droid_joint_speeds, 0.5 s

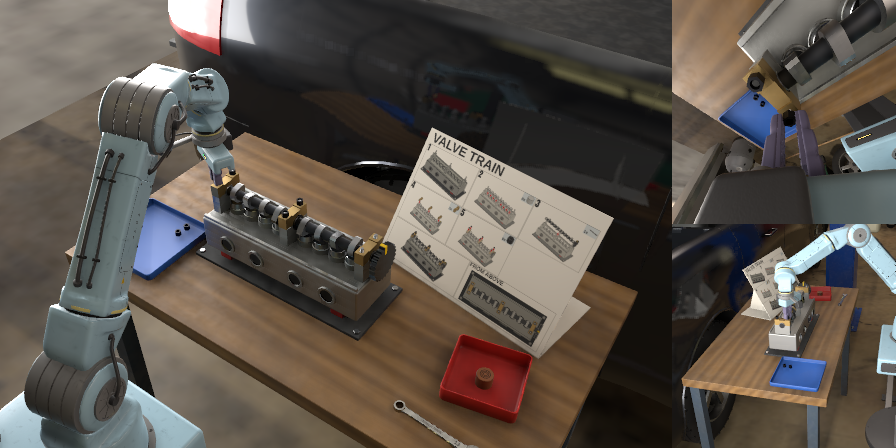R joints -11 35 17 86 -31 70 37, 579 208 196, 1 0 -100, -44 -90 0, 12. Torso joints 494. Base. Camera -224 -666 1030, 63 44 -64, 57 -82 0

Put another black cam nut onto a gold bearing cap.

[-0.33, -0.02, -0.53, -0.01, 0.34, -0.02, 1.79, 1.00, 0.000, 0.000, 0.000, 0.000]
